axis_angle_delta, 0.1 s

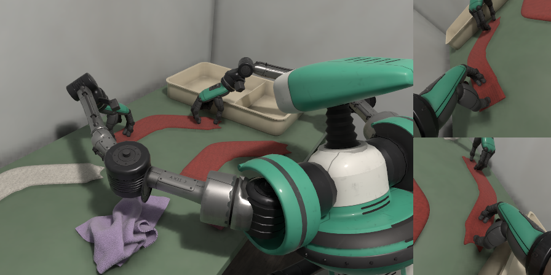R 673 21 18, 0 2 -100, 55 84 2, 41, tips 15 19 124, 23 75 125, 6 75 125, -10 40 66, -22 39 60. L 703 319 16, 1 -1 -100, -40 92 -1, 37, tips 15 -21 124, 24 -73 125, 7 -73 125, -10 -40 66, -21 -39 60. Base. Camera -281 637 644, 72 -46 -52, -51 -86 6

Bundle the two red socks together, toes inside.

right position: 0.1 0.0 -0.2; gripper: 4.1; thumb: 0.0 -0.1 0.0; index: 0.0 0.0 0.0; middle: 0.0 -0.1 0.0; ring: -0.1 0.0 -0.1; little: 0.0 0.0 0.0
left position: 0.0 0.0 -0.3; rotation: -0.49 0.81 -0.32 0.2; thumb: 0.0 0.0 0.0; index: 0.0 0.0 0.0; middle: 0.0 -0.1 0.0; ring: 0.0 0.0 0.0; little: 0.0 0.0 0.0
base: 0.0 0.0 0.0
